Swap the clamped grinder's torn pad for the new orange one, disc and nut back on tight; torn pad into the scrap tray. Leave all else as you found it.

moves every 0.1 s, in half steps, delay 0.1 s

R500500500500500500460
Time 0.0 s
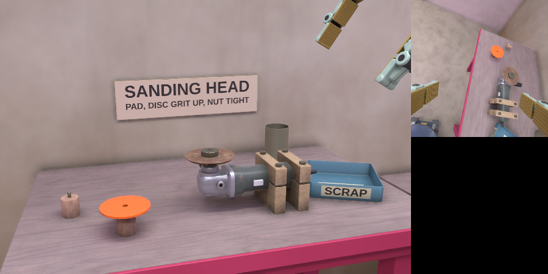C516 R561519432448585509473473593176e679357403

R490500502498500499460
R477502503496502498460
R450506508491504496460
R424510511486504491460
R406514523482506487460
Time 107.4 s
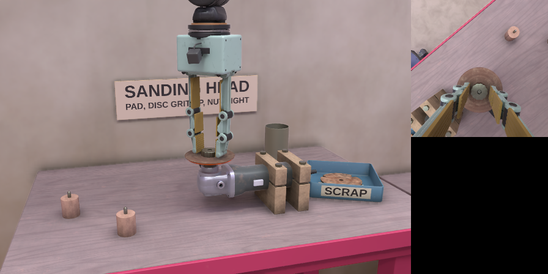C516 R501568480500600500408500540049e581403446

R500500500500418500500
R500500500500420500500
R500500500500420500500
R500500500500418500500
R500500500500418500500
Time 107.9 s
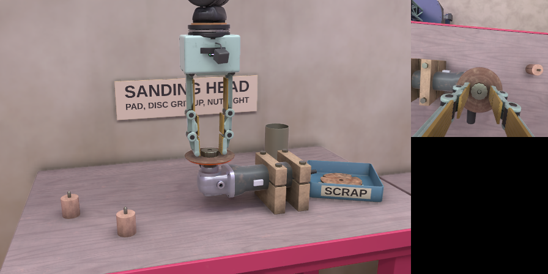C516 R501568480500600500406500465049e581403446

R500502500502418501500
R500502500502432501500
R500500500500462500500
hold
hold
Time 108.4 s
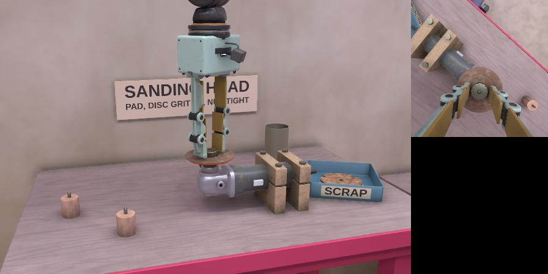C516 R501568480500600500433500426049e581403446

R500500500500502500460
R500500500500500500460
R500500500500500500460
R500500500500500500460
R500500500500500500490
R500500500500500500490
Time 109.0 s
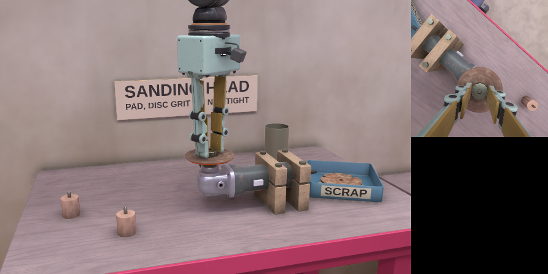C516 R501568480500600500433500426039e581403446

R500500500500500500490
hold
R500500500500514500500
R500500500500544500500
R500500500500570500500
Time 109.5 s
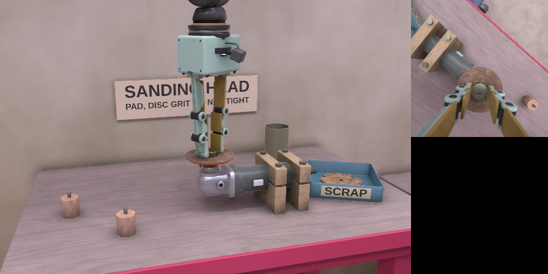C516 R501568480500600500427500432038e581403446

R500500500500580500500
R500500500500582500500
R500500500500582500500
R500500500500580500500
R500500500500566500500
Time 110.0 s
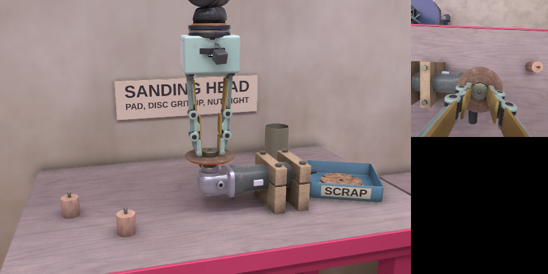C516 R502568480500600500400500499038e581403446

R500500500500544500500
R500500500500530500500
R500500500500528500500
R500500500500528500500
R500500500500528500500
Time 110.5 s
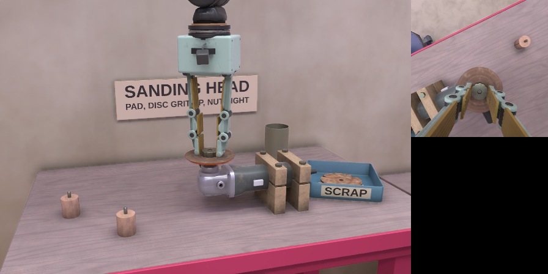C516 R502568480500600500407500537038e581403446

R500500500500528500500
R500500500500528500500
R500500500500526500500
R500500500500528500500
R500500500500530500500
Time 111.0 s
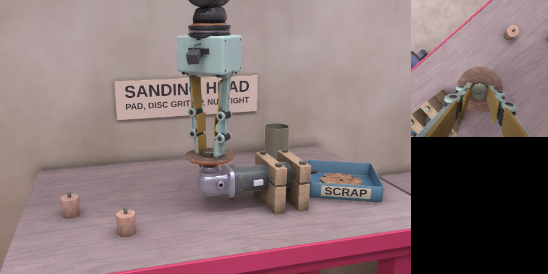C516 R502568480500600500419500559038e581403446

R500500500500530500500
R500500500500530500500
R500500500500532500500
R500500500500528500500
R500500500500522500500
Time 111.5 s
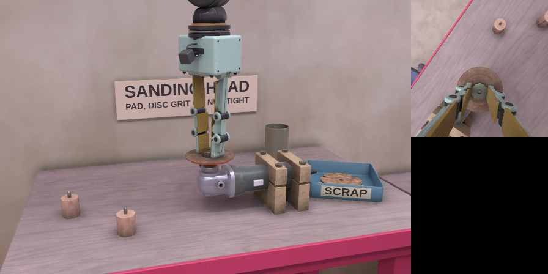C516 R502568480500600500435500576038e581403446

R500500500500498500500
hold
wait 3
R500500500500504500500
R500500500500514500500
R500500500500522500500
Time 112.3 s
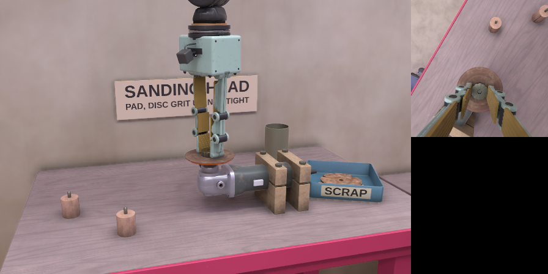C516 R502568480500600500437500578038e581403446

R500500500500530500500
R500500500500524500500
hold
R500500500500514500500
hold
hold
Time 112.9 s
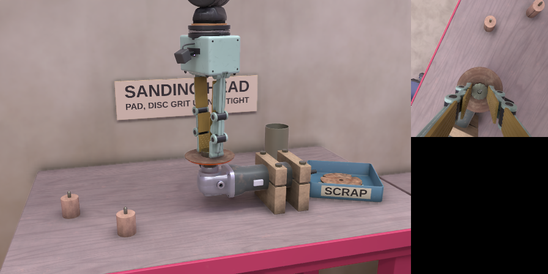C516 R502568480500600500445500583038e581403446

R500500500500512500518
hold
hold
hold
hold
hold
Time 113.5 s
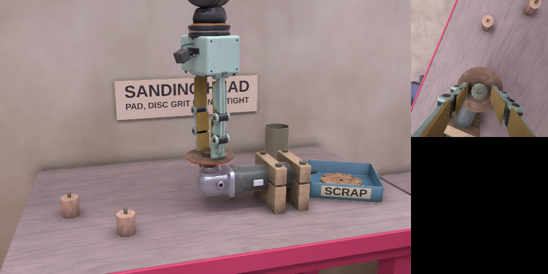C516 R502568480500600500449500586056e581403446

hold
R500494500
R500484500
R500466500
R500450500
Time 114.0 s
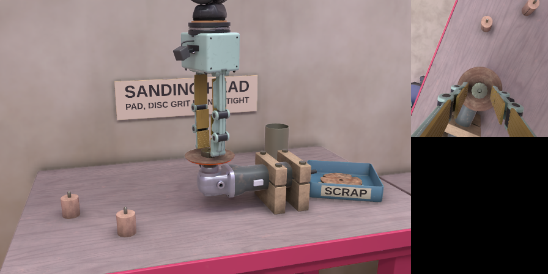C516 R502565480500600500449500586056e582401445

R500432500
R500422500
R500420500
R500428500
R499448502
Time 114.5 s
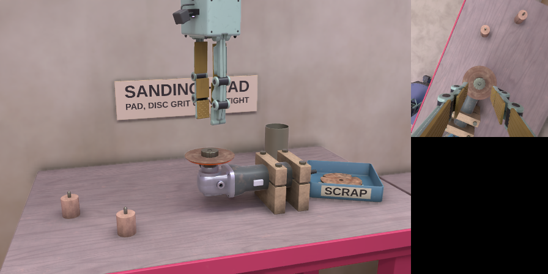C516 R502545480499600501449499586056e591393442

R500468500
R500486500
hold
hold
hold
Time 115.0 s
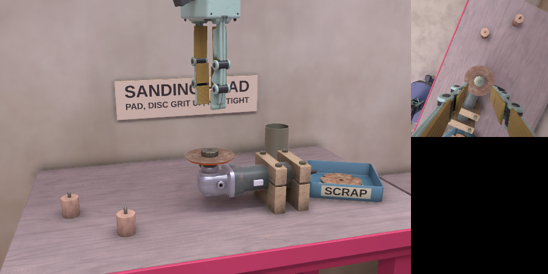C516 R502541480500600500449500586056e593391441

hold
hold
hold
hold
hold
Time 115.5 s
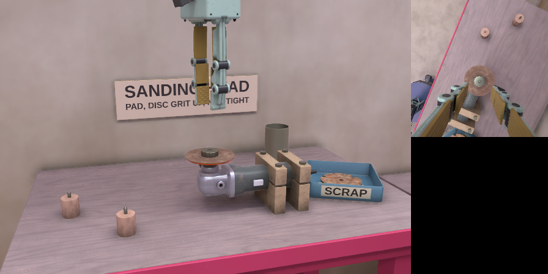C516 R502541480500600500449500586056e593391441

hold
hold
hold
hold
hold
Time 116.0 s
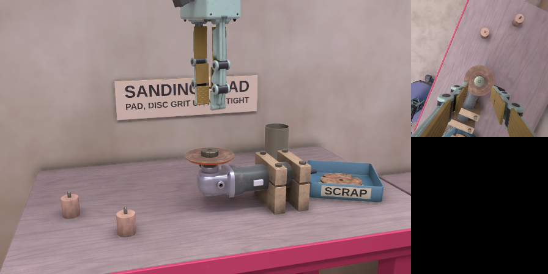C516 R502541480500600500449500586056e593391441

done
